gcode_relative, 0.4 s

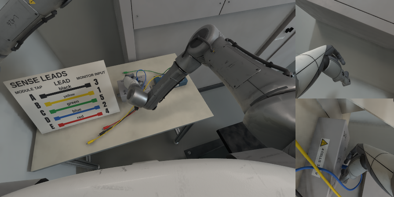R 643 -5 79, 70 -50 -51, 59 81 1, 10, tips 17 32 122, 19 68 123, 7 48 70, -11 46 61. L 704 250 549, 51 50 -70, -85 18 -49, 13, tips 16 -30 122, 18 -71 124, 6 -47 80, -11 -44 71. Base. Head -7 58. Camera 126 -7 695, 52 -6 -85, -12 -99 0

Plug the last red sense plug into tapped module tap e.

T1 G91 G1 X0.0 Y0.0 Z0.0 A0.0 B0.0 C0.0 S33.7
T1 M100 (thumb) -2.9 -12.7 4.0
T1 M100 (index) -2.1 13.3 3.0
T1 M100 (middle) 0.0 -0.5 5.7
T1 M100 (ring) 0.9 -1.2 5.8
T2 G91 G1 X0.0 Y0.0 Z0.0 A0.0 B0.0 C0.0 S13.5
